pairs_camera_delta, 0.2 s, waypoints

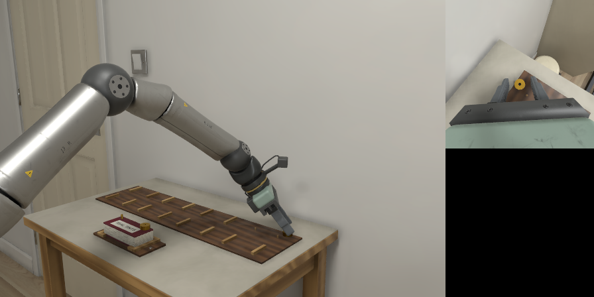R 162 193 1088, 59 79 16, -5 23 -97, 46. Base. Camera 466, -1 -97 -22

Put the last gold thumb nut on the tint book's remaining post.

position x=+3 y=+10 z=+3 rotation rx=-0.3 ry=+0.0 rz=+0.2 | base forward=+0 left=+0 turn_left=+0.0
